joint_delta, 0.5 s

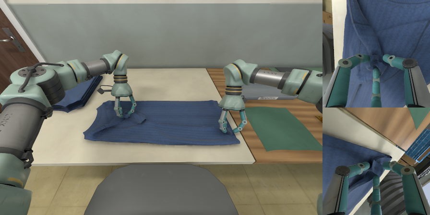R joints 96 44 -106 87 -110 128 -4, 424 -294 836, -53 0 -85, -85 0 53, 36, tips 0 -26 146, 22 12 146, -22 13 146. L joints 93 23 -102 64 -112 128 41, 517 183 834, -45 1 -89, 61 73 -30, 35, tips 0 27 146, 22 -13 146, -22 -13 146. Torso joints 247. Base. Head 0 45. Camera 108 -1 1285, 70 0 -71, 0 -100 0

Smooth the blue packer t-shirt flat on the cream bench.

R505501504502498497504505t500499500i502502501m497502500 L503494498487498498493506t500503500i503498501m498499501 B500500500 E499500
